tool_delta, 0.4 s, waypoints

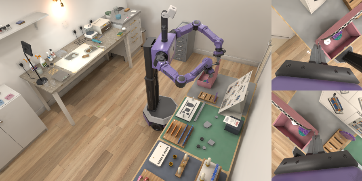R 615 1273 1422, 34 94 9, 30 -1 -95, 2. L 756 1273 1636, 5 94 -35, -99 2 -11, 2. Base. Camera 1461, -8 70 71, 99 11 0

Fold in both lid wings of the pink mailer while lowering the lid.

R496477503475509553498 L495523503525509448498
